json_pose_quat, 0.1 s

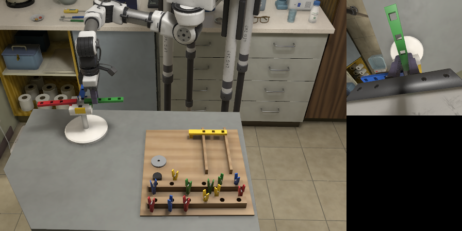R 650 -195 163, 0 0 -100, 87 49 0, 20. Base. Camera 1532 569 1030, -69 -34 -64, -44 90 0
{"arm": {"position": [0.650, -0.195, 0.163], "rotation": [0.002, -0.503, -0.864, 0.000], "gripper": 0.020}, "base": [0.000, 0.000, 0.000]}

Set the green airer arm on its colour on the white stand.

{"arm": {"position": [0.650, -0.195, 0.162], "rotation": [0.003, -0.503, -0.864, -0.001], "gripper": 0.036}}
